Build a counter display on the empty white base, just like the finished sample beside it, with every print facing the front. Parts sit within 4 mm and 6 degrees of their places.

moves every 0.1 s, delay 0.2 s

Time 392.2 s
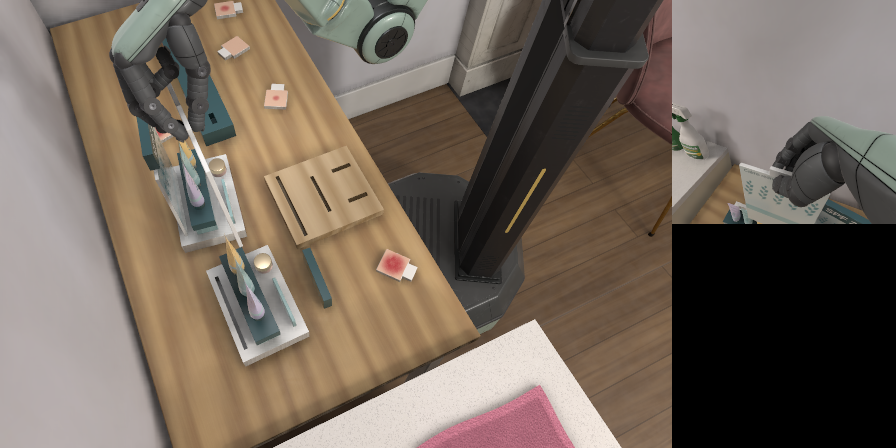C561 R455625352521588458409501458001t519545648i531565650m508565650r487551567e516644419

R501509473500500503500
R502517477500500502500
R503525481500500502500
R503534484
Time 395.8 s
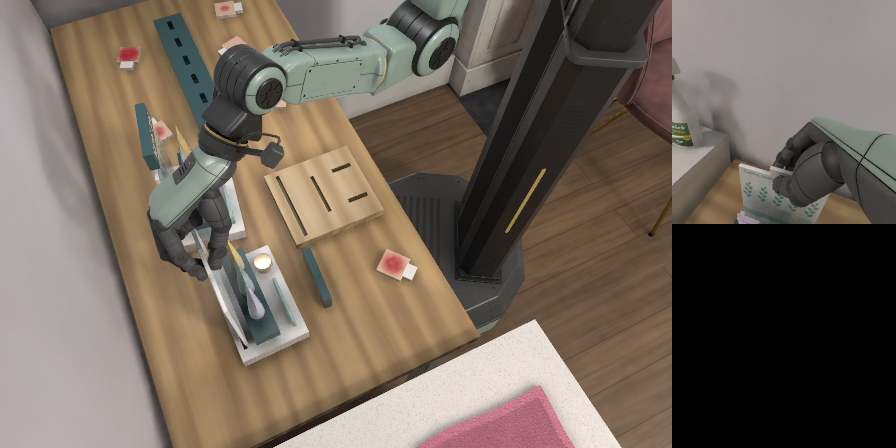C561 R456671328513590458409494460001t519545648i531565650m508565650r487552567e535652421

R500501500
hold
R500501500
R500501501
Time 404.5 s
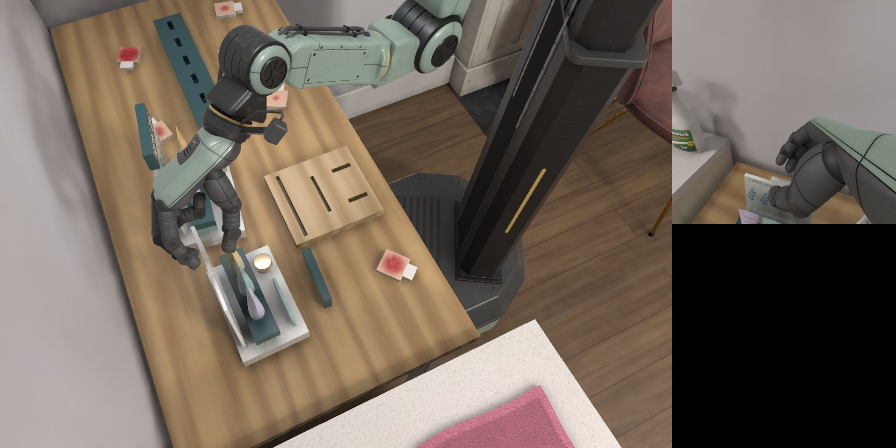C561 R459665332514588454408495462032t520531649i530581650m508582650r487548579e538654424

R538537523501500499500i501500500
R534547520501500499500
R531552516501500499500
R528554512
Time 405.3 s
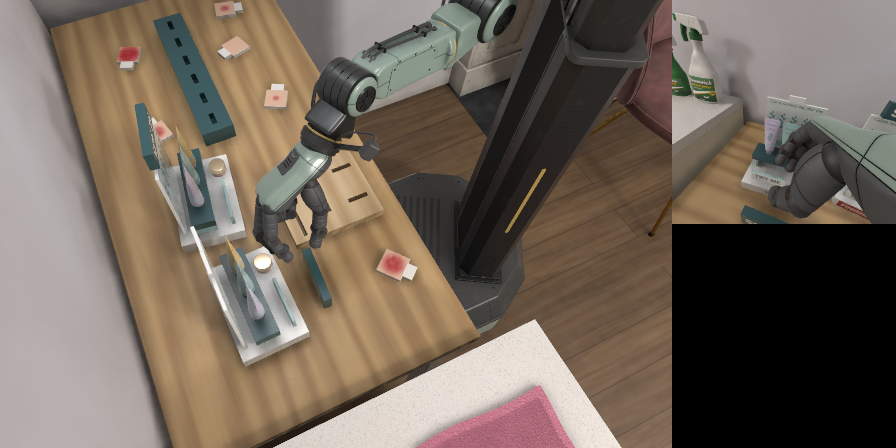C561 R487694347515589457407497463032t520531649i531581650m508582650r487548579e566658449

R504529501
R502518501
R501507500
R500501500
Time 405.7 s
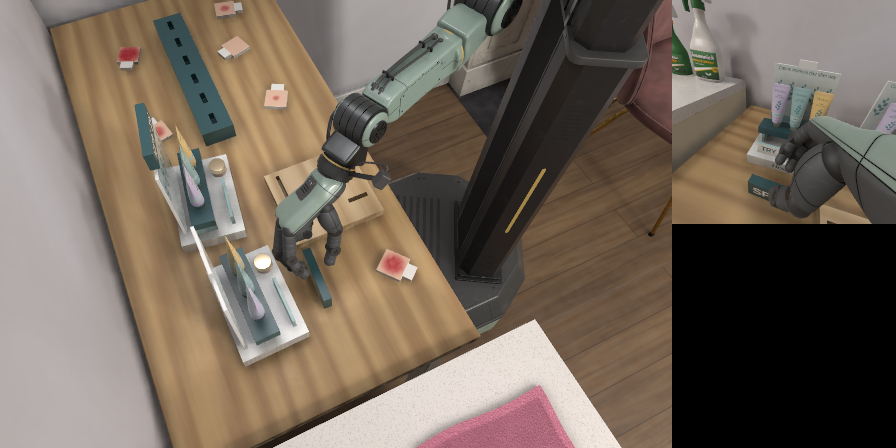C561 R493715349515589457407497463032t520531649i531581650m508582650r487548579e568658452

hold
hold
R499506500
R499512499
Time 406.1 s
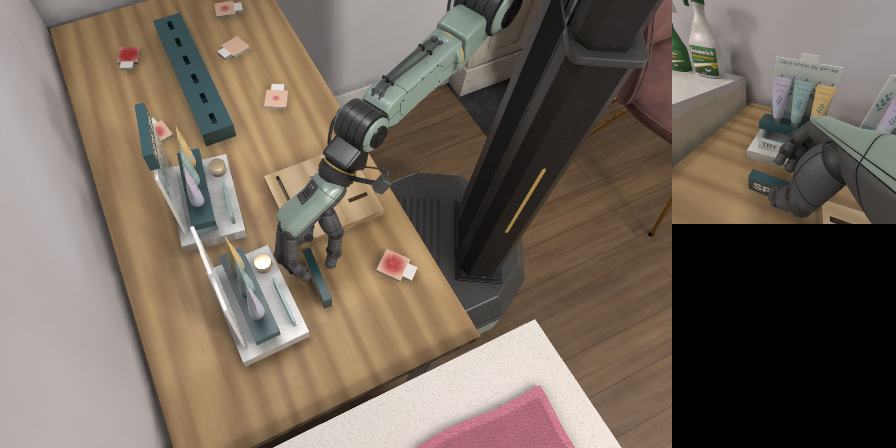C561 R493717349514589457407497463032t520531649i531581650m508582650r487548579e568658452

R500515499
R500515500
R500513500
R499510500
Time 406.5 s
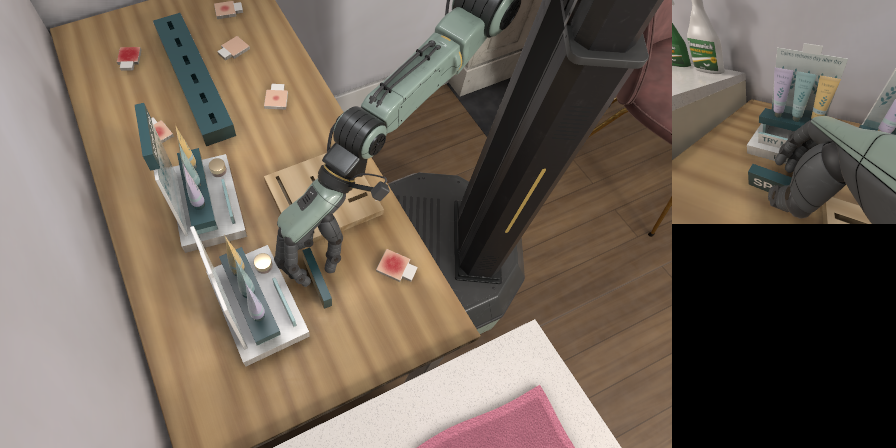C561 R493722348515589457407497463032t520531649i531581650m508582650r487548579e568658451

R500506500
hold
hold
Rt500501500i500499500m500498500
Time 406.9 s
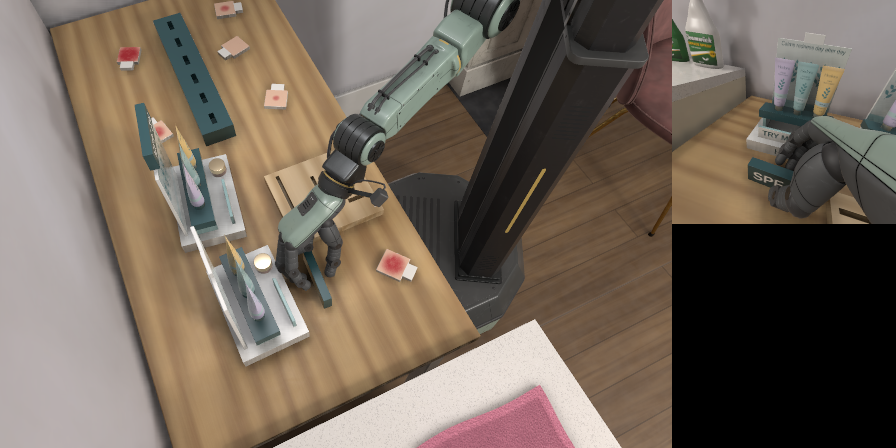C561 R493726348514589457407497463032t520531649i531581650m508582650r487548579e567658450

Rt500505500i500496500m500495500
Rm500495500
Rt500504500i500496500m500495500
Rt500504500i500495500m500495500
Rm500495500
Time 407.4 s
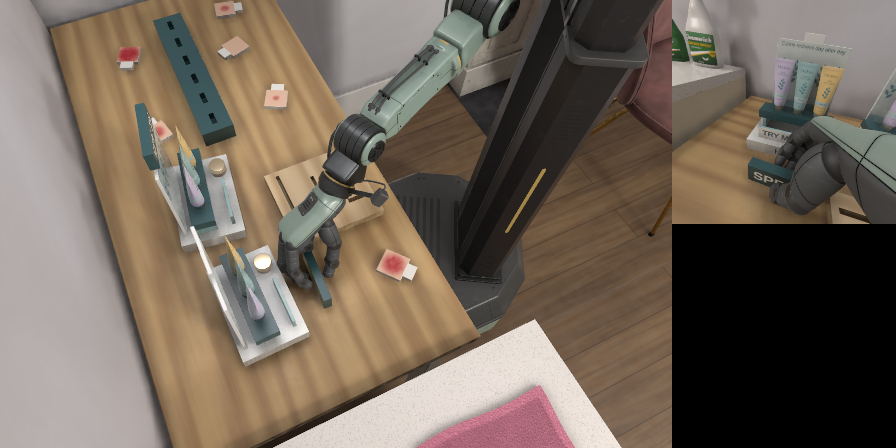C561 R493726348514589457407497463023t520535649i531578650m508577650r487548579e567658450

Rt500504500i500495500m500495500
Rt500504500i500495500m500495500
Rt500504500i500495500m500494500
Rt499499500i500497500m500500499
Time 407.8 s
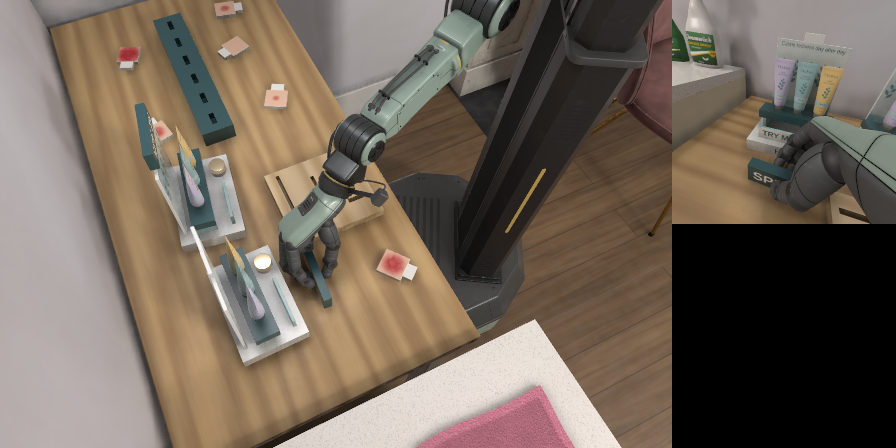C561 R493726348514589457407497463015t520538649i531572650m508572650r487548579e567658450

Rt500505498i499499499m500498498
Rt501511497i499497499m500496498r500500497
R500500500t501515496i499496498m500494498r500500496
R500495500i499495498
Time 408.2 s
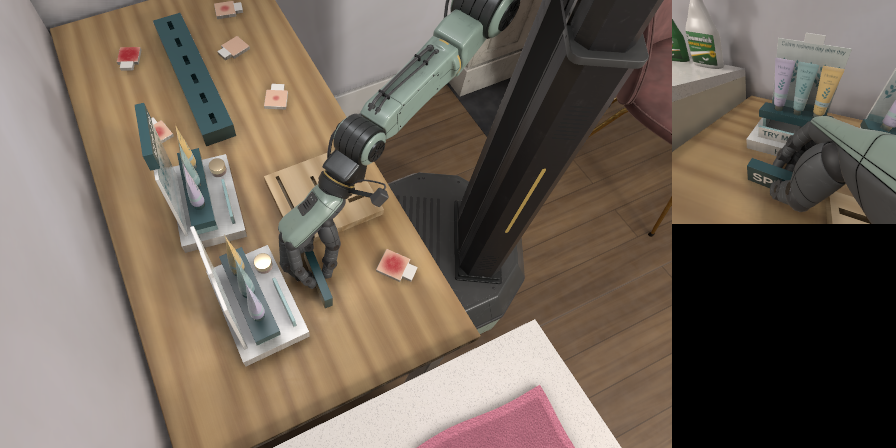C561 R493726348514589457407497463013t520538649i531570650m508570650r487548579e567658450

R500490500i499493498m499493497r500500497
R500487500r500500497
R500487500r500500497
R500492500r500501497
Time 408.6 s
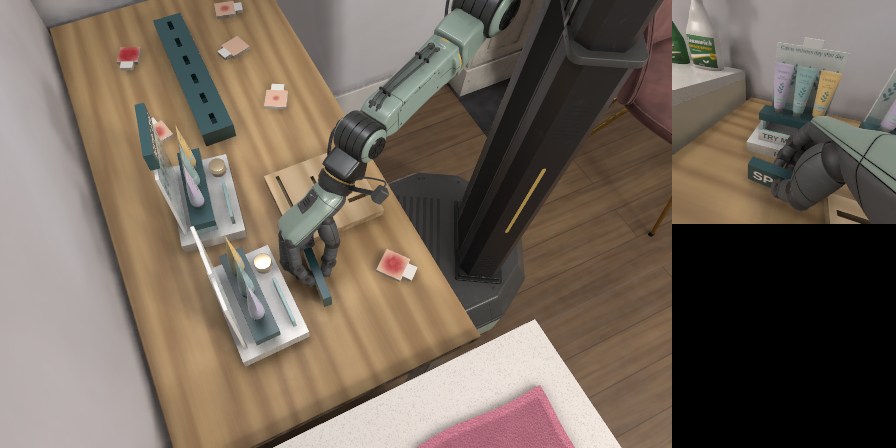C561 R493723348514589457407497463011t520540648i531571650m508570650r487548575e567658451

Rr500501497
hold
Rr500501497
R499498500
R496488498
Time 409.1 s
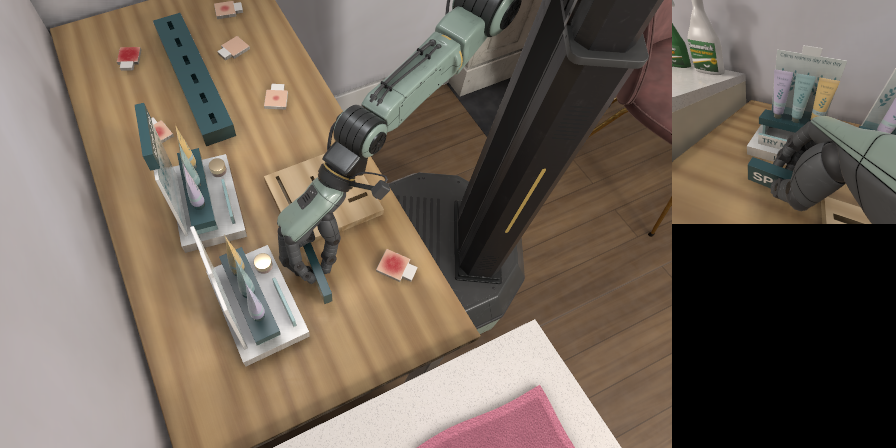C561 R493721348514589457407497463011t520540649i531570650m508570650r487549571e568658451

R492475496r500502498
R487461494
R483450493
R481442493501499500500
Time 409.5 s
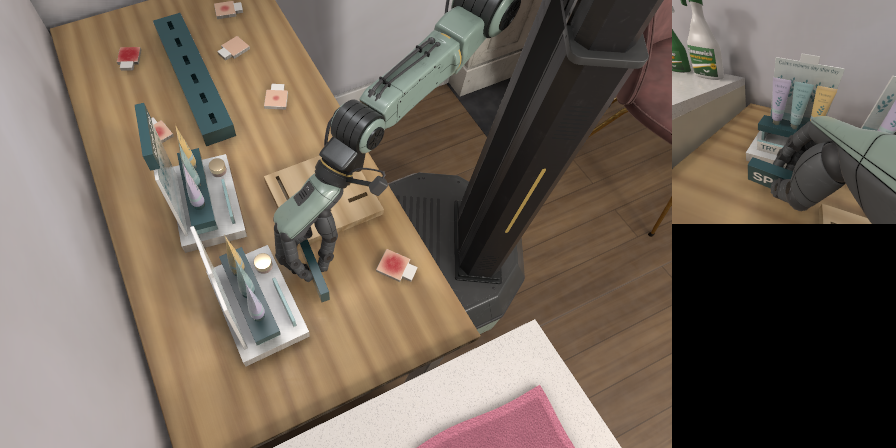C561 R491715348514589457407497463011t520540649i531570650m508570650r487551568e567658450

R479440492
R476441490501498501500
R472443487502498501500
R466447483502498501500
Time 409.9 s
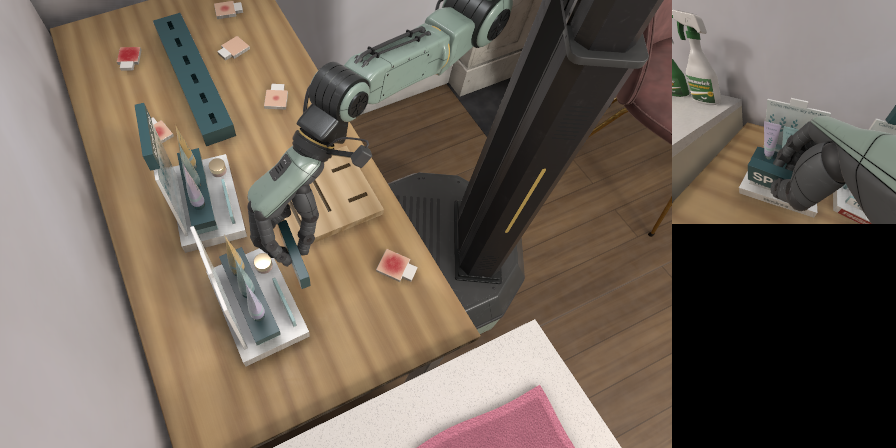C561 R483691344514589458407497463011t520540649i531570650m508570650r487552567e561658443

R462454480503497502500
R462467479503497502500
R465479480502497502500
R473489483502498502500
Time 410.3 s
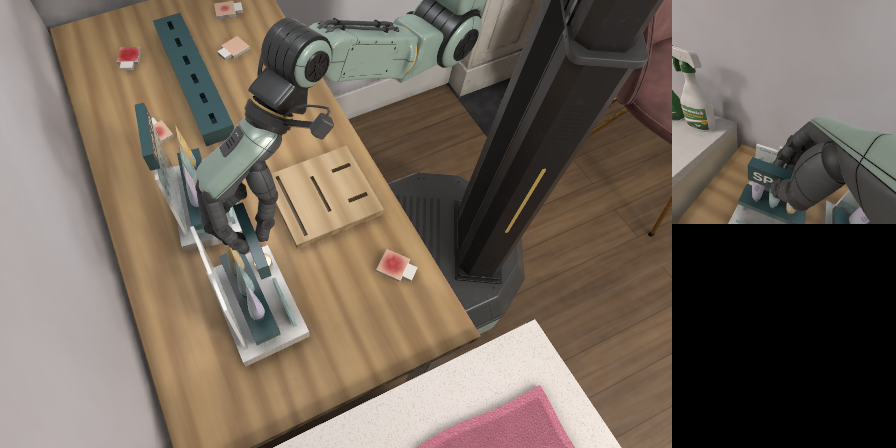C561 R468668337514591461409496459011t520540649i531570650m508570650r487552567e544655428

R480497487501499501500
R489506493500499501500
R496510498
R499508500
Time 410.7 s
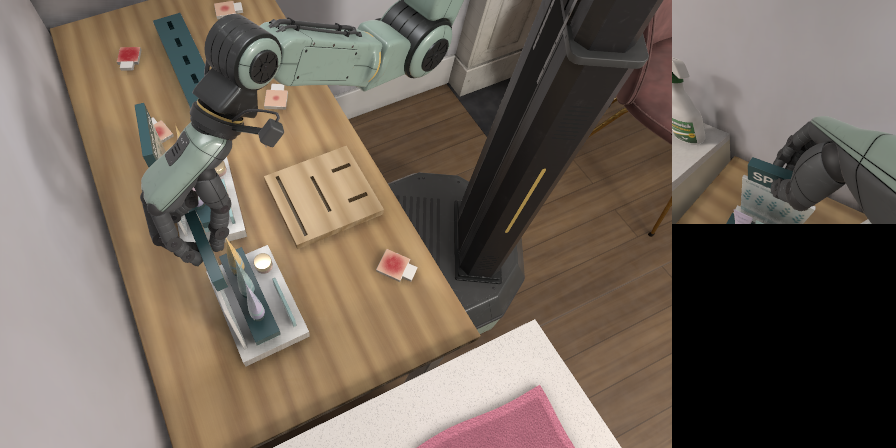C561 R456662330514593465410496456011t520540649i531570650m508570650r487552567e531650418

hold
hold
R501500501
R502500501501501501500
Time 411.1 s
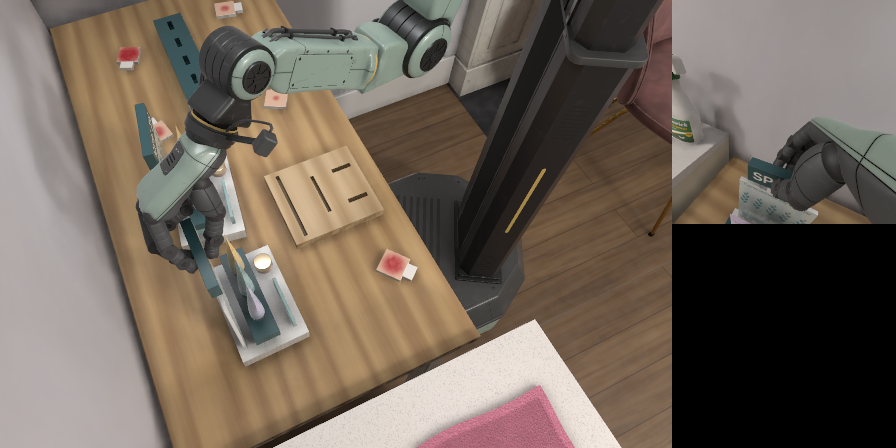C561 R454665329513593464411495455011t520540649i531570650m508570650r487552567e531650418

hold
R501501500
R500502500
R500502500
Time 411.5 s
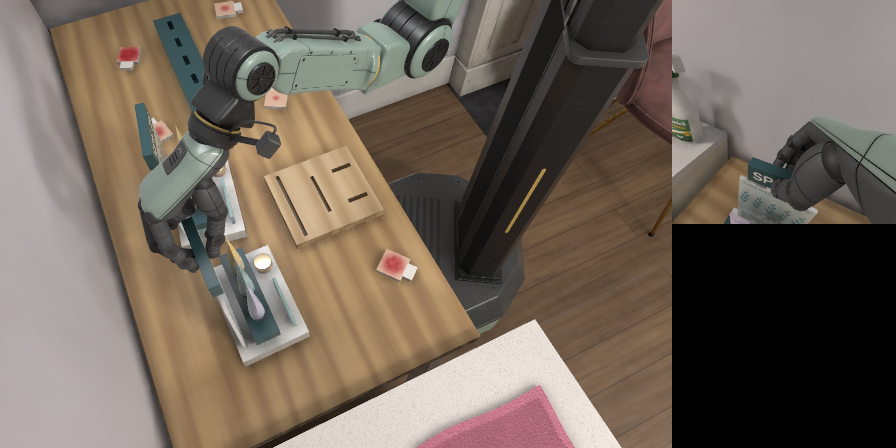C561 R455665329512593465410495456011t520540649i531570650m508570650r487552567e532650418

R500501500
R500501500
R500501500
hold
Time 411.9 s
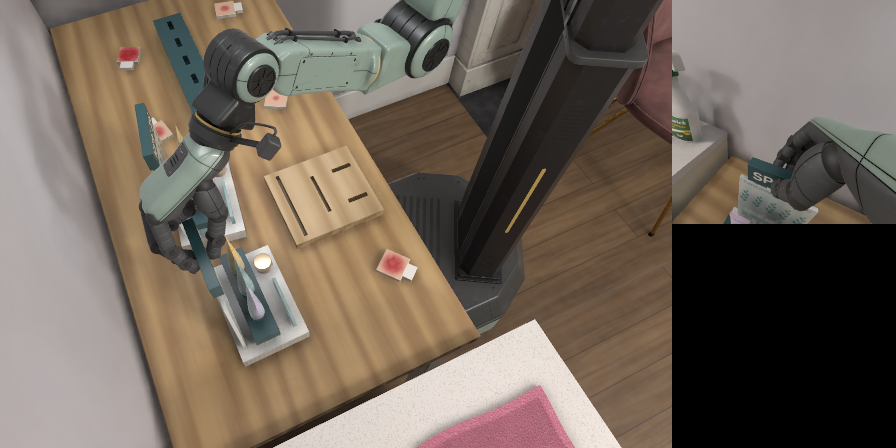C561 R455666329512593465410495456011t520540649i531570650m508570650r487552567e532651419

R500500500
R501501501
R500501502
R499500502
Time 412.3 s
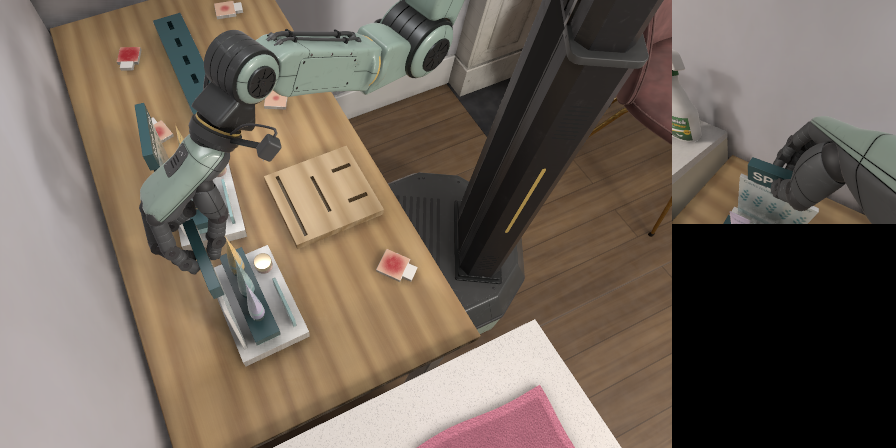C561 R455667329512593465410495456011t520540649i531570650m508570650r487552567e532651419

R498501502497500498500
R498502503495500497500
R499503503495500497500
R500502502496500498500
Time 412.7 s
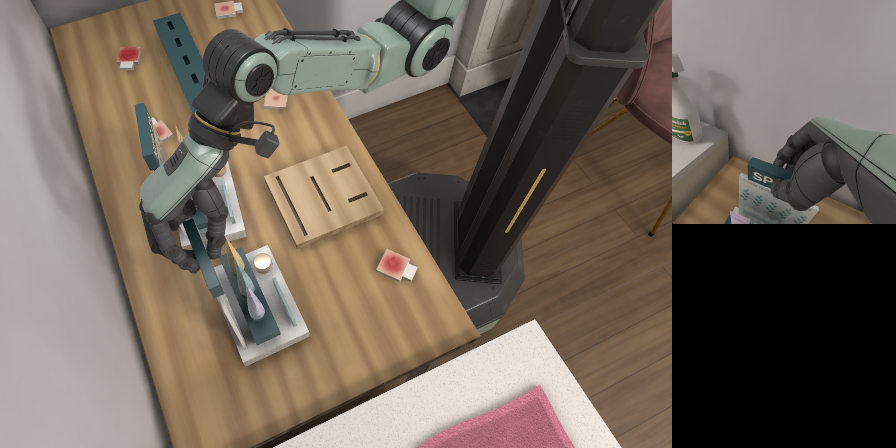C561 R454667330514592462410495456011t520540649i531570650m508570650r487552567e533651419

R500501501
hold
hold
R500503500499500500500
